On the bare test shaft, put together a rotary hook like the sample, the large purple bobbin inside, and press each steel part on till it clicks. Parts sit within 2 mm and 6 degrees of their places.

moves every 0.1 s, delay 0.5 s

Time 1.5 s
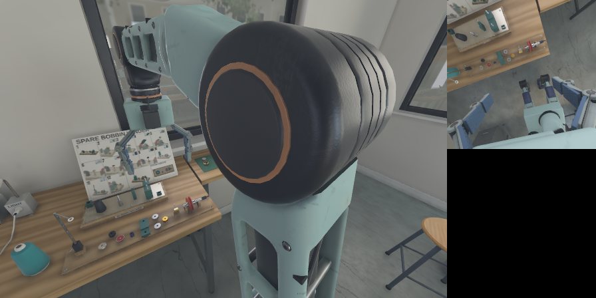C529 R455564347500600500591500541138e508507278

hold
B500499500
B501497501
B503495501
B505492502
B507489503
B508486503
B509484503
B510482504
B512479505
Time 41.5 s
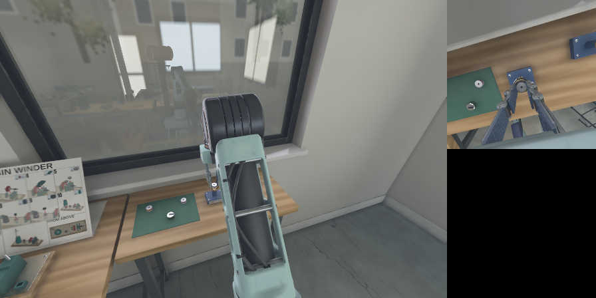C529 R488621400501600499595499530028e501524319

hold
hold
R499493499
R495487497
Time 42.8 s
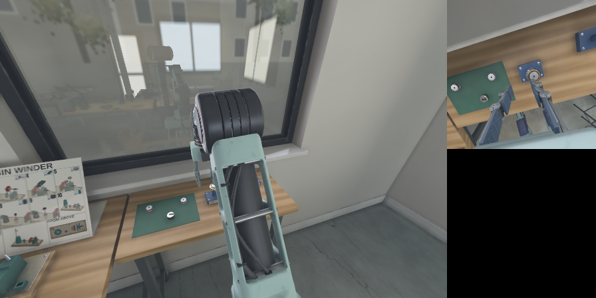C529 R477615393501600500596499528046e498520312

R468520479500503501500
R476521484500503500500
R484519490500503500500
R491515495
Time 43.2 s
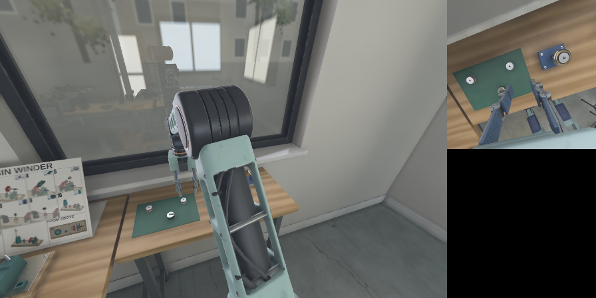C529 R459619382501600500597499522046e493519307

R497511498
R500505500
R500502500
R500500500500500501500
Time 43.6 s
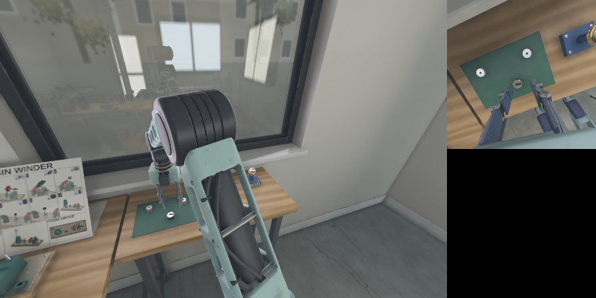C529 R444628373501600500599499517046e486521306

hold
hold
R500503500
R500507500
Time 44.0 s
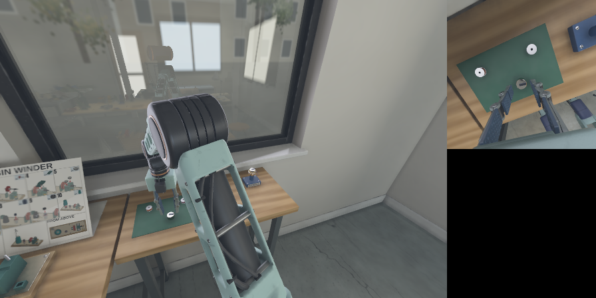C529 R442632372501600500599499516046e485522307

R500510500
R500509499
R500507499
R500505500
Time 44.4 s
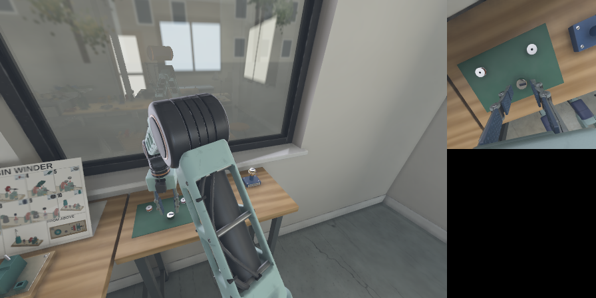C529 R442632372500600500599500516046e485522307

R500503500
R500501500
hold
R500500500500500500474
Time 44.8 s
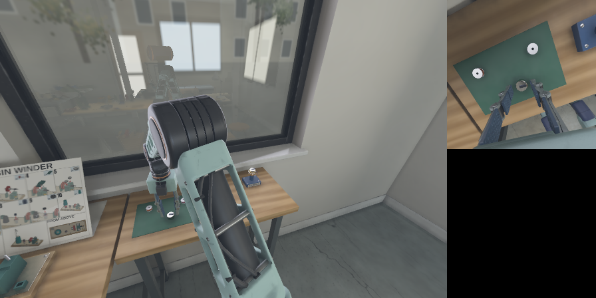C529 R442636372500600500599500516046e484523308

hold
hold
hold
hold
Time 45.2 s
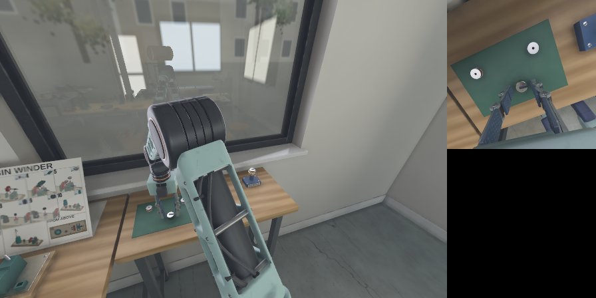C529 R442637372500600500599500516046e484523309

hold
hold
hold
R501492501
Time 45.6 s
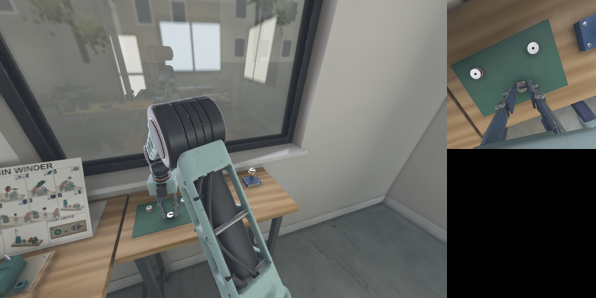C529 R442637372500600500599500516029e484523309

R503483502
R511474507500499500500
R520469513499498500500
R529468519499497500500
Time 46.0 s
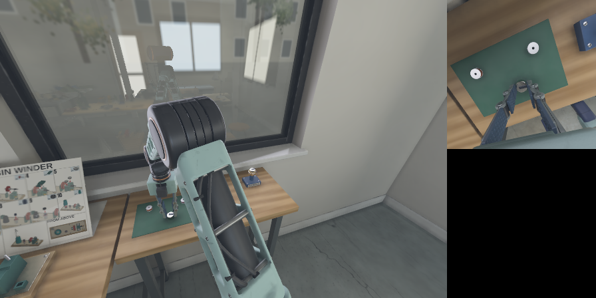C529 R442637372500600500599500516028e484523309

R535470523500496500500
R539475524500496500500
R541479526500496499500
R542483527500496499500
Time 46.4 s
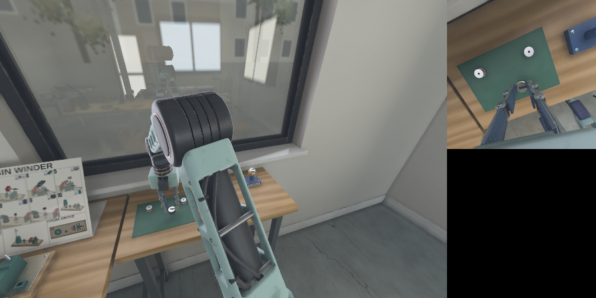C529 R446629374500600500599500517028e487521307

R542487527500496499500
R542491527500496500500
R539496525500496500500
R531504519500497500500
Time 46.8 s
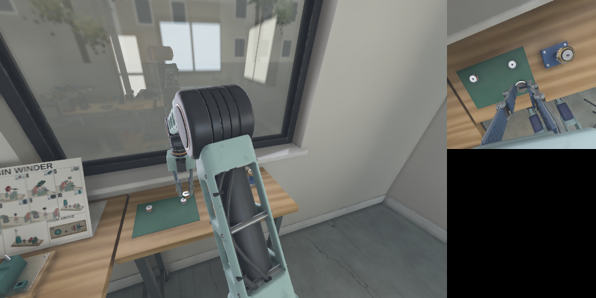C529 R463616385500600500597500524028e495519308

R522510514501497500500
R512513508
R504511502500499499500
R500506500
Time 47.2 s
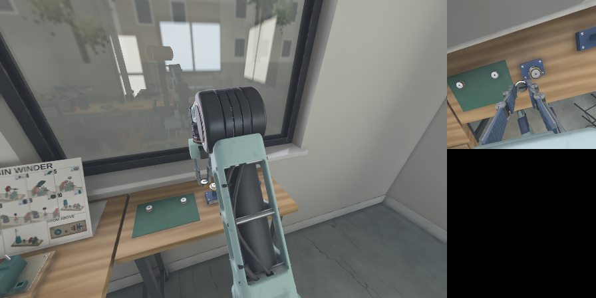C529 R479612395500600499596500529028e499520312

hold
hold
hold
hold
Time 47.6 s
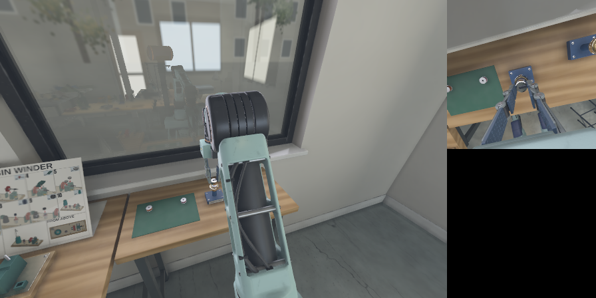C529 R488616400500600500595500532028e502522317

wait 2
R500501500
R500502500500500499500
R500503500
R500503500
R500504500
R500504500
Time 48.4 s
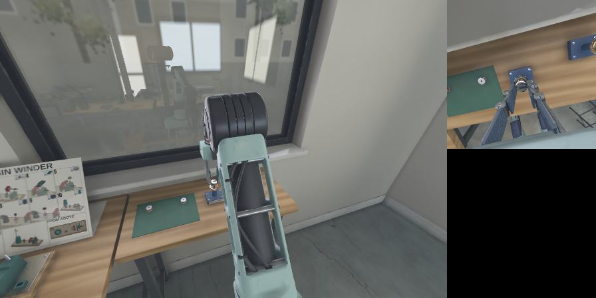C529 R488617400500600499595500533028e502523317

hold
hold
hold
R500501500
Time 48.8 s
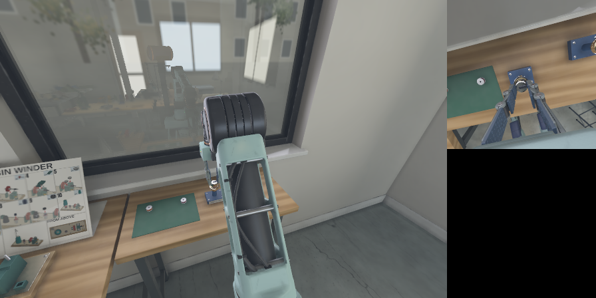C529 R488618400501600499595499533028e502523318

R500503500
R500505500
R500506500
R500506500
R500507500
R500510500500500500500
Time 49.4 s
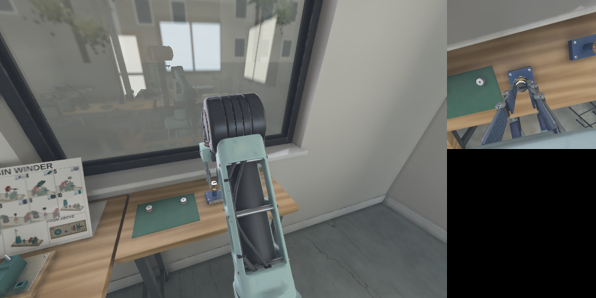C529 R488619400501600499595499533028e501523318

R500512500
R500514500
R500501501500500500500
hold
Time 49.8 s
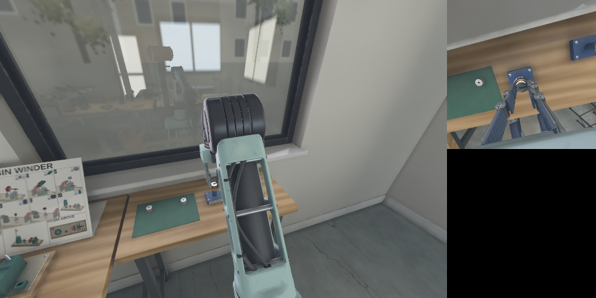C529 R487620400501600500595499533028e501523319

hold
hold
hold
hold
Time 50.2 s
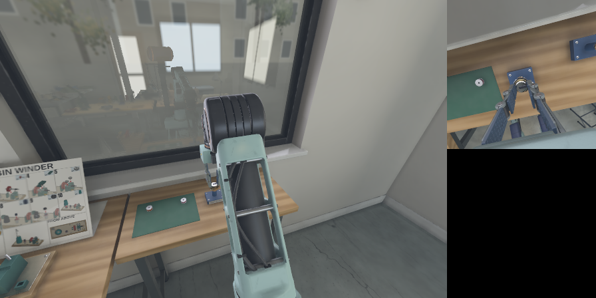C528 R487621401501600501595499533028e501523319

R500499500500500499500
R500498500
hold
hold
R500498500500500500517
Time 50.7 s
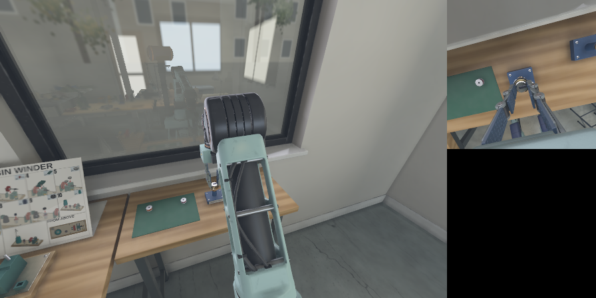C529 R488620400501600500595499533028e502523318

R500499500
hold
R500499500
R500494500
R500486500
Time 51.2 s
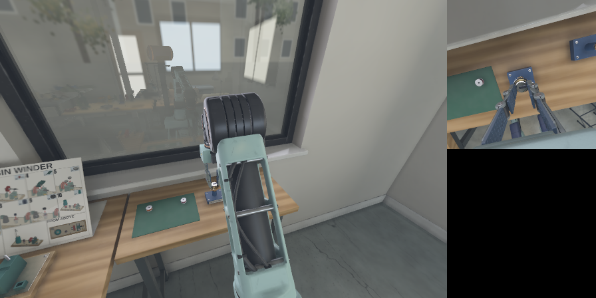C529 R488621400501600500595499533028e502523318

R500474499
R500465499
R501461496
R502463492
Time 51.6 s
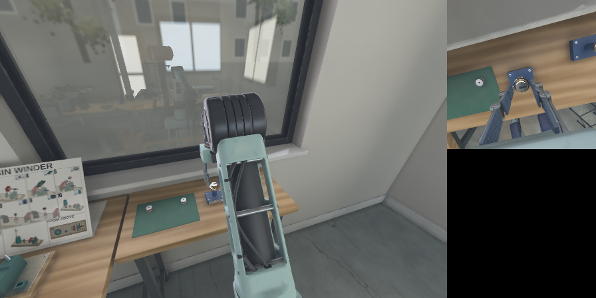C529 R488619400501600500595499533045e502523318

R504471486
R504482483
R504492485
R503498489
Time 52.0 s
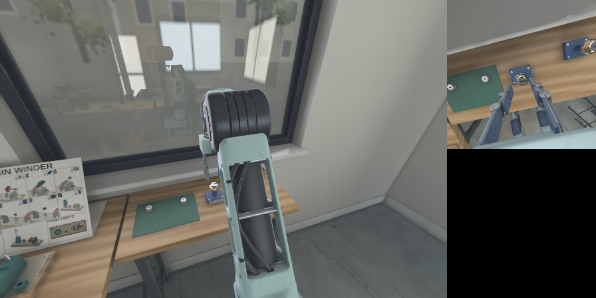C529 R488607399501600500595499533045e502521315

R501500494
hold
hold
hold
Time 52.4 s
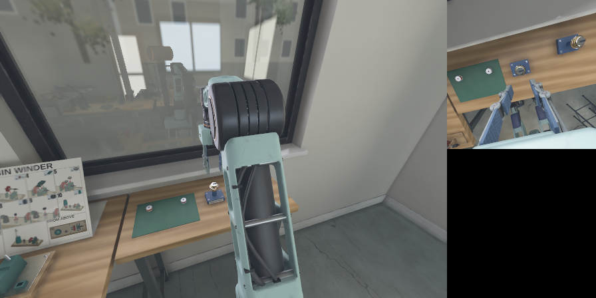C529 R489597393501600500595499533045e504517309

hold
hold
hold
hold
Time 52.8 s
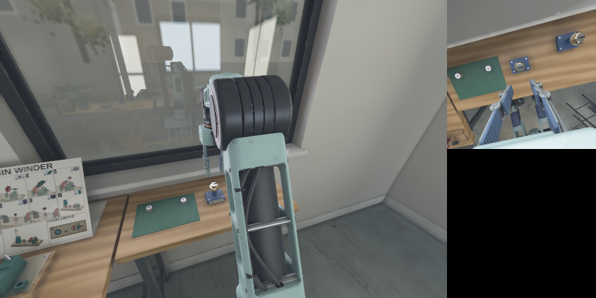C529 R489596391501600500595499533045e505515306

hold
hold
hold
hold
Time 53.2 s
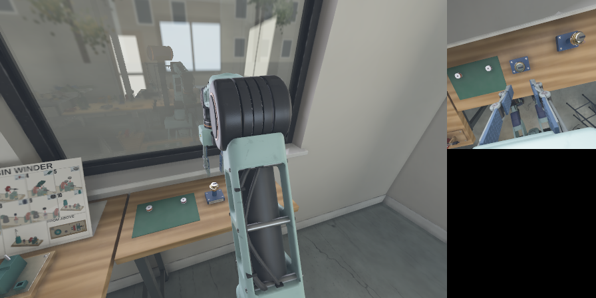C529 R489596391501600500595499533045e505516306

hold
hold
hold
hold
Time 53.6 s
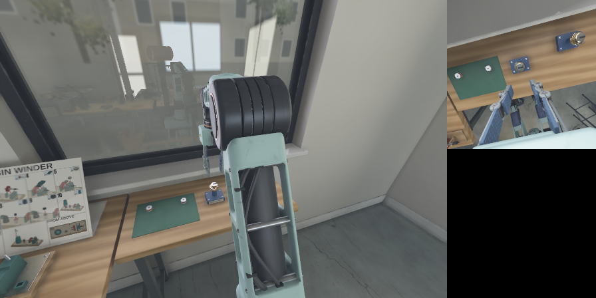C529 R489597391501600500595499533045e505516306

done
